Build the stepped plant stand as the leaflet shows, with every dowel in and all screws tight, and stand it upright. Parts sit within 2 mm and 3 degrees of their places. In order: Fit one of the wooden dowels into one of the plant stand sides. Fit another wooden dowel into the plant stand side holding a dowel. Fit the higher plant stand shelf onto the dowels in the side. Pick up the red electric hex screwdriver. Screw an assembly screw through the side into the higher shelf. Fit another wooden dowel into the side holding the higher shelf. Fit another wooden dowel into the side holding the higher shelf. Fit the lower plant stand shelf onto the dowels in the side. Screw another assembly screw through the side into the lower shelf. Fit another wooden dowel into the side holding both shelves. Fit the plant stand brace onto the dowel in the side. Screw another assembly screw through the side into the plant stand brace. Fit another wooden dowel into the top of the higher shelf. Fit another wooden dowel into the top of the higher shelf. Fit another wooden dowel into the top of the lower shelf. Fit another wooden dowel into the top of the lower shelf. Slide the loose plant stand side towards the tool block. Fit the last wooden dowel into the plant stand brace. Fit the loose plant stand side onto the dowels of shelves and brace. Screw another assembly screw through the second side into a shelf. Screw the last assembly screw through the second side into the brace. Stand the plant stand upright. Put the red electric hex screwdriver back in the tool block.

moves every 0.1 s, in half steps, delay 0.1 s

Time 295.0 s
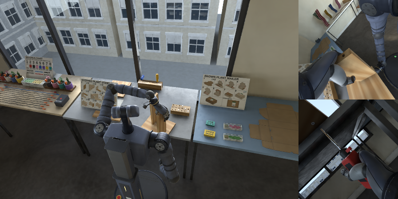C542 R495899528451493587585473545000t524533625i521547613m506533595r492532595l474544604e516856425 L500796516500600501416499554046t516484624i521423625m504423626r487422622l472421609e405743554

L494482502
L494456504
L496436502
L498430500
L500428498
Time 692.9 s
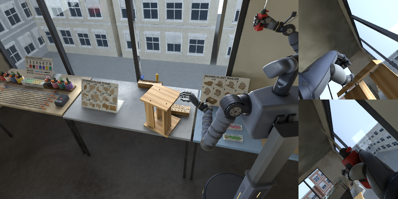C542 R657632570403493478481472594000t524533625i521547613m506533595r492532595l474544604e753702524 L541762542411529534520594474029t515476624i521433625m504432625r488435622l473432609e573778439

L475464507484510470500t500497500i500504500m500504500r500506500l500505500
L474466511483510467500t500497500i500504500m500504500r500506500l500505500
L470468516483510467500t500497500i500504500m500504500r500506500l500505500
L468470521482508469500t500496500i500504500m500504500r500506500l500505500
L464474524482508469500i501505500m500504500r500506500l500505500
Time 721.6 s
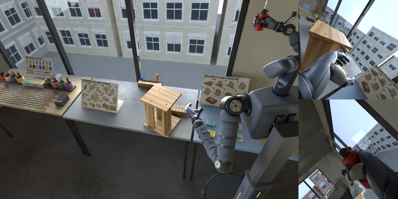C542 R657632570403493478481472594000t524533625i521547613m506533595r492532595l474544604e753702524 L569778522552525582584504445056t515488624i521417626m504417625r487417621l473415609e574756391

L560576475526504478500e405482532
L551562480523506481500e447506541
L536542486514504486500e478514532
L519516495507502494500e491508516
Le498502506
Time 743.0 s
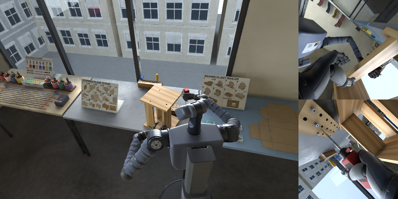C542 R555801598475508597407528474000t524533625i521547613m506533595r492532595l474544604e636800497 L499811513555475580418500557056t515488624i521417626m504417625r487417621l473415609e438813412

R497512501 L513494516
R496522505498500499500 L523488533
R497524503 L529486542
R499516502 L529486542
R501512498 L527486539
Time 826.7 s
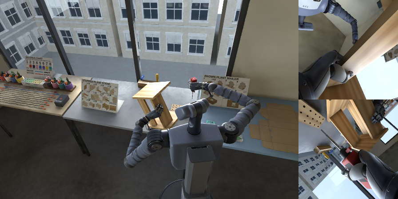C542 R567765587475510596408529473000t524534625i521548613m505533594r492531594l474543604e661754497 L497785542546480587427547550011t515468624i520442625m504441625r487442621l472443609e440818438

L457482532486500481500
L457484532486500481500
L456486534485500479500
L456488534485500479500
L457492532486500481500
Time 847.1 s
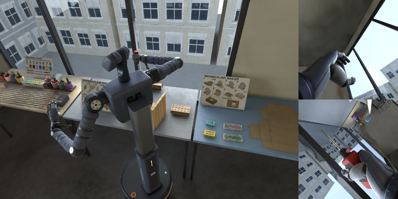C542 R452753689506510599404529503000t524534625i521548613m505533594r492531594l474543604e539726600 L297755529481500598500600500052t515487624i521420625m504419625r487419621l473417609e361767431

R552588530500520500500
R548588528500518500500
R547590527500518500500e481546495
R547590527500518500500e478546495
R544592527499518498500e472550494
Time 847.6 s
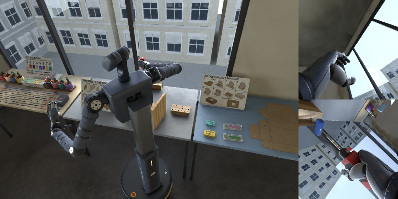C542 R466777697523509597406529520000t524534625i521548613m505533594r492531594l474543604e535738598 L297755529481500598500600500052t515487624i521420625m504419625r487419621l473417609e361767431

R543590525499516498500e468552492
R536578520498514501500e468548492
R528562516498510501500e472538494
R515534509e483520498
R506508501500502500500e494506499
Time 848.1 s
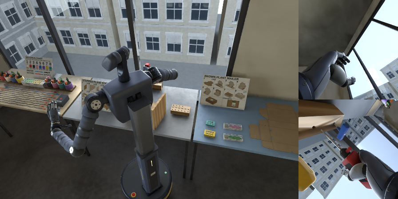C542 R476798703535510593409529531000t524534625i521548613m505533594r492531594l474543604e527750596 L297756529481500598500600500052t515487624i521420625m504419625r487419621l473417609e361767431

Re501498502
hold
hold
R500498500498500501500
hold
hold
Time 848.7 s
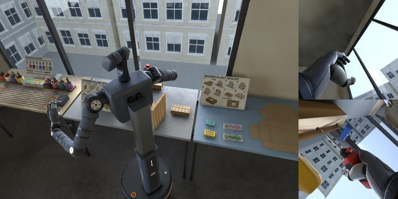C542 R476798703535510593410529531000t524534625i521548613m505533594r492531594l474543604e528749596 L297755529481500598500600500052t515487624i521420625m504419625r487419621l473417609e361767431

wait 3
R498498501
hold
R497498500
hold
hold
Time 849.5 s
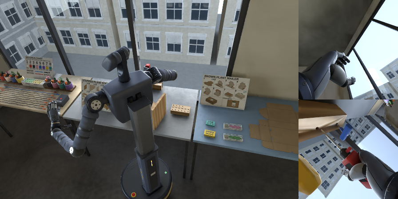C542 R476798703535510593410529531000t524534625i521548613m505533594r492531594l474543604e527750597 L297755529481500598500600500052t515487624i521420625m504419625r487419621l473417609e361767431

R505506503
R509512505
R510514503
R506512501500500503500
R502510499
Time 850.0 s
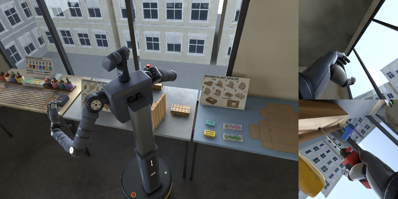C542 R477800704535510593410529531000t524534625i521548613m505533594r492531594l474543604e526751596 L297755529481500598500600500052t515487624i521420625m504419625r487419621l473417609e361767431

R500510497
hold
hold
hold
R500500500
R500506500
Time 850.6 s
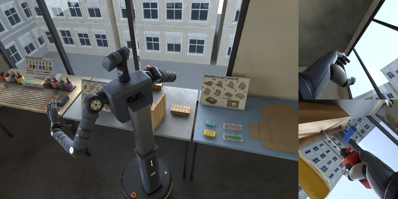C542 R477803704535510593409528532000t524534625i521548613m505533594r492531594l474543604e525753595 L297755529481500598500600500052t515487624i521420625m504419625r487419621l473417609e361767431

R500510500
R500510497
R500510497
R500510500
R500510500
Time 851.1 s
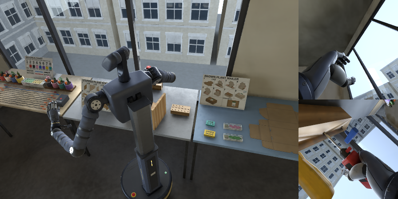C542 R477806704535510593409528531000t524534625i521548613m505533594r492531594l474543604e523755595 L297755529481500598500600500052t515487624i521420625m504419625r487419621l473417609e361767431

R500508500
R502510499
R500510497
R499510498
hold
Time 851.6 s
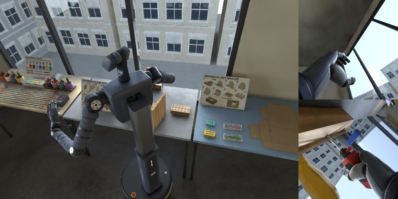C542 R477809704535510593409528532000t524534625i521548613m505533594r492531594l474543604e522757594 L297755529481500598500600500052t515487624i521420625m504419625r487419621l473417609e361767431

hold
R502500499
R502512499
R499526498
R499530498
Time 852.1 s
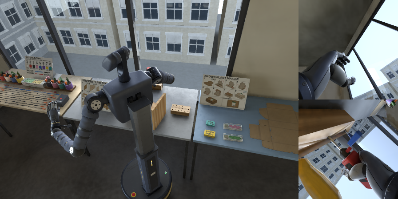C542 R478811704535510593409528531000t524534625i521548613m505533594r492531594l474543604e520758594 L297755529481500598500600500052t515487624i521420625m504419625r487419621l473417609e361767431

R500526500
R500518500
R500512500
R500506497
R500502497
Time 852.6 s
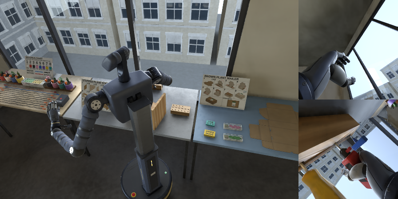C542 R477817704535510593409528531000t524534625i521547613m505533594r492531594l474543604e516761593 L297755529481500598500600500052t515487624i521420625m504419625r487419621l473417609e361767431

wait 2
R500498500
hold
R500500500500500500500t497515497i499489494m501494490r501496495l507495496
R500502500t499505499i500496498m500497496r501498498l502498499
R500502500t500499500i500501500m500501500r500501500l500501500
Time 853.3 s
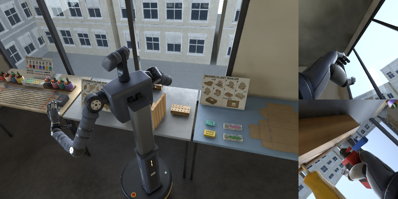C542 R477818704535509593409528532000t524532625i521548613m505533595r492532595l473543604e515761594 L297755529481500598500600500052t515487624i521420625m504419625r487419621l473417609e361767431

Rt500499500i500501500m500502500r500501500l499501500
Rt499499499i500502500m500502500r499502500l499501500
R502500499t499498499i500502500m500502500r499502500l498501500
Rt494486499i500521508m500520516r496518514l498520503
Rt490476499i500538511m499541525r494542523l503535504
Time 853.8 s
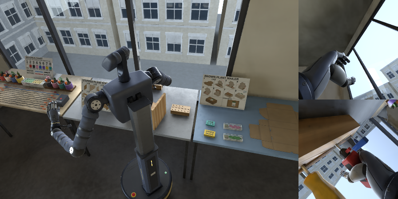C542 R477818704535509593409528532007t524526624i521556616m505539600r490538599l471550606e515761594 L297755529481500598500600500052t515487624i521420625m504419625r487419621l473417609e361767431

Rt488467497i500555506m499550523r497558521l506549499
Rt494481499i500536501m499532511r499536512l503528500
Rt499494500i500512499m499519504r501517503l500510499
Rt501503501i500492501r501504501l499499501
Rt501504501i500489502m500505502l499500500
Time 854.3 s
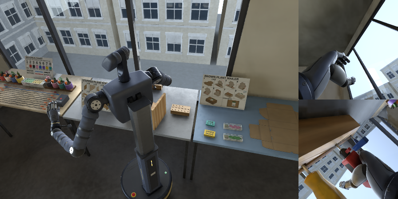C542 R478818704535510593409528532079t515500624i521601624m504589625r487589622l473592608e515761594 L297755529481500598500600500052t515487624i521420625m504419625r487419621l473417609e361767431

Ri500491501
Ri500494500m500501500
Ri500497500l500502499
hold
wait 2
R490494477
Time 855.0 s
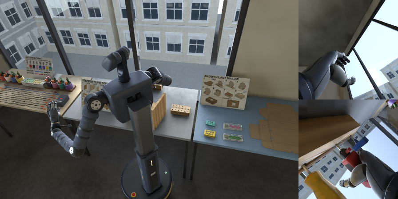C542 R478818704535510593409528532074t515502624i521591625m504591625r488591622l473590609e515761594 L297755529481500598500600500052t515487624i521420625m504419625r487419621l473417609e361767431

R482488455
R481484444e543492484
R480480442
R476470440
R473458437
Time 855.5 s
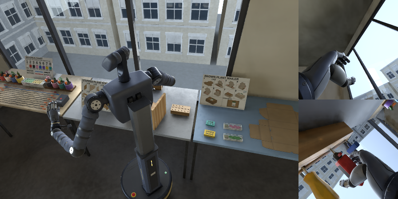C542 R473814691535510593409528531074t515502624i521591625m504591625r488591622l473590609e526759589 L297755528481500598500600500052t515487624i521420625m504419625r487419621l473417609e361767431

R474440439
R478426443
R485408458
R489394470
R490386477
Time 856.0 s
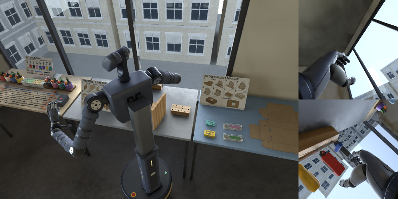C542 R467794677535510593409528531074t515502624i521591625m504591625r488591622l473590609e537749589 L297755528481500598500600500052t515487624i521420625m504419625r487419621l473417609e361767431

R488386479e528440519
R490386477
R491388479
R492402481
R493424485
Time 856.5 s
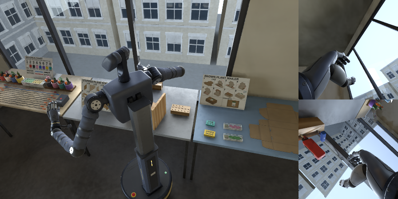C542 R465764671535510593409528531074t515502624i521591625m504591625r488591622l473590609e543735593 L297755529481500598500600500052t515487624i521420625m504419625r487419621l473417609e361767431

R497458492
R499486498
hold
hold
hold
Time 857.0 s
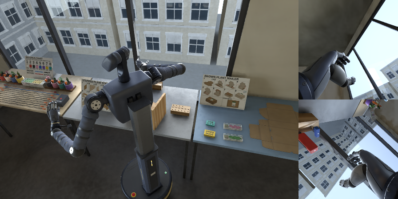C542 R464757669535510593409528532074t515502624i521591625m504591625r488591622l473590609e544733593 L297755529481500598500600500052t515487624i521420625m504419625r487419621l473417609e361767431

hold
hold
hold
R501502502
hold
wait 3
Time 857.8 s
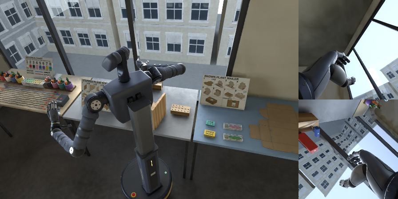C542 R464757669535510593409528532074t515502624i521591625m504591625r488591622l473590609e544733593 L297755529481500598500600500052t515487624i521420625m504419625r487419621l473417609e361767431

hold
hold
hold
hold
hold
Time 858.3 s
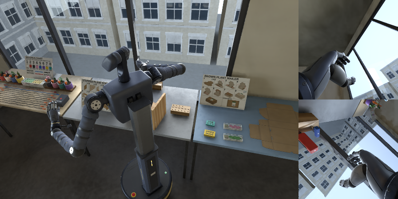C542 R464757669535510593409528532074t515502624i521591625m504591625r488591622l473590609e544733593 L297755529481500598500600500052t515487624i521420625m504419625r487419621l473417609e361767431

done
